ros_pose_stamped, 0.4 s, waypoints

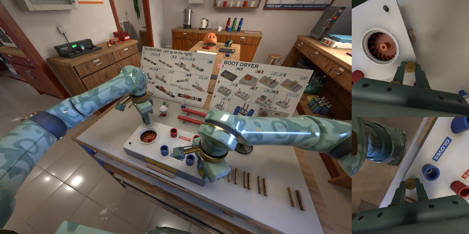R 323 -47 96, -1 1 -100, 87 50 -1, 25. L 513 220 98, 1 -1 -100, 70 71 0, 25. Base. Camera 156 14 493, 71 12 -70, 17 -98 0
right_pose: {position: {x: 0.3232, y: -0.0470, z: 0.0958}, orientation: {x: -0.500, y: -0.866, z: 0.000, w: 0.007}}
right_gripper: {position: 0.0253}
left_pose: {position: {x: 0.5127, y: 0.2199, z: 0.0977}, orientation: {x: 0.380, y: 0.925, z: -0.004, w: 0.006}}
left_gripper: {position: 0.0253}
base: {forward: 0.0000, left: 0.0000, turn_left: 0.000}

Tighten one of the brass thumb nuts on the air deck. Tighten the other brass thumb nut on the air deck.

right_pose: {position: {x: 0.3238, y: -0.0468, z: 0.0964}, orientation: {x: -0.598, y: -0.802, z: 0.006, w: 0.007}}
right_gripper: {position: 0.0194}
left_pose: {position: {x: 0.5132, y: 0.2200, z: 0.0972}, orientation: {x: 0.489, y: 0.872, z: -0.002, w: 0.009}}
left_gripper: {position: 0.0195}
base: {forward: 0.0000, left: -0.0001, turn_left: 0.000}
